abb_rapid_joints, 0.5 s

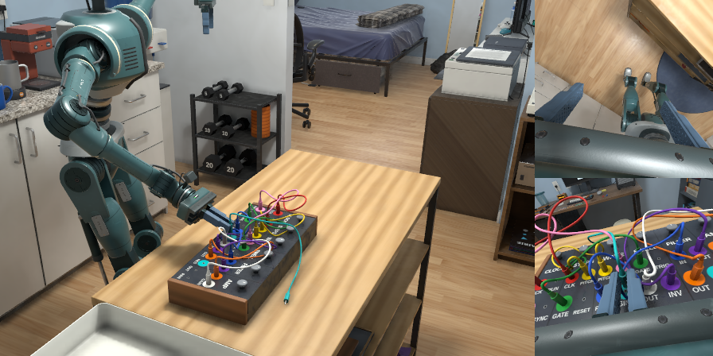R joints 27 78 -75 100 -33 -49 129, 464 -511 897, 86 -37 -37, -39 -92 0, 11. L joints -21 125 52 116 -49 96 -129, 331 252 1266, 0 0 -100, 0 -100 0, 110. Torso joints 481. Base. Camera 611 -1835 1621, -3 91 -41, 100 4 1
T_ROB_R: MoveAbsJ [26.7,77.9,-74.7,100.3,-33.2,-49.3,128.7], vmax, fine, tool0;
T_ROB_R: g_MoveTo 10.6;
T_ROB_L: MoveAbsJ [-20.9,125.5,51.8,116.2,-49.0,95.6,-129.3], vmax, fine, tool0;
T_ROB_L: g_MoveTo 110.0;
Set_torso [480.6];
Set_base [0.0,0.0,0.0];

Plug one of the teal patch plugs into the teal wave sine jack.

T_ROB_R: MoveAbsJ [26.8,77.2,-74.7,100.0,-33.2,-49.3,128.4], vmax, fine, tool0;
T_ROB_R: g_MoveTo 0.0;
